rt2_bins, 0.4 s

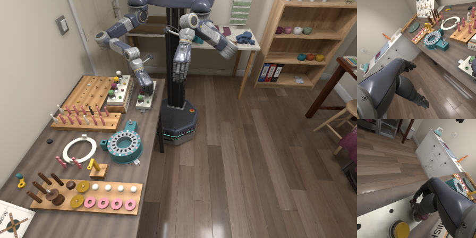R 521 10 901, 0 0 -100, 59 81 0, 3, tips 15 34 125, 16 59 125, 7 45 62, -10 43 55, -22 42 51. L 559 205 1097, 0 0 -100, -100 0 0, 96, tips 15 12 123, 21 -106 124, 4 -106 125, -13 -107 122, -28 -104 102. Base. Camera 1361 421 1629, -67 -18 -72, -27 96 1

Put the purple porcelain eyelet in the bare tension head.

0 128 128 125 107 142 127 255 128 128 128 128 128 128 128 128 128 128 128 128 128 128 128 128 128 128 128 128 128 0 128 128 128 128 128 128 128 128 128 128 128 128 128 128 128 128 128 128
